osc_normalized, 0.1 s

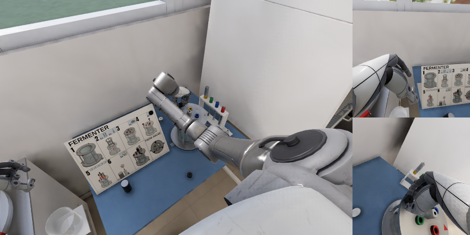R 672 -443 967, 0 1 -100, 6 -100 -1, 19, tips 16 32 134, 26 68 135, 6 66 134, -11 45 61. L 538 204 1122, 12 -56 -82, -98 -21 0, 18, tips 16 -27 122, 18 -75 123, 7 -47 80, -11 -43 71. Base. Head -34 48. Camera 120 -42 1617, 55 -37 -74, -56 -83 0

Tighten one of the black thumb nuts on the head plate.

[0.003, 0.000, -0.003, 0.003, 0.000, 0.056, 0.89, 0.000, -0.023, 0.003, 0.001, 0.016, 0.004, 0.000, 0.009, 0.009, 0.000, 0.001, 0.012, 0.000, 0.000, 0.000, 0.000, 0.000, 0.000, 0.66, 0.000, 0.000, 0.000, 0.000, 0.000, 0.000, 0.000, 0.000, 0.000, 0.000, 0.000, 0.000, 0.000, 0.000, 0.000, 0.000, 0.000]
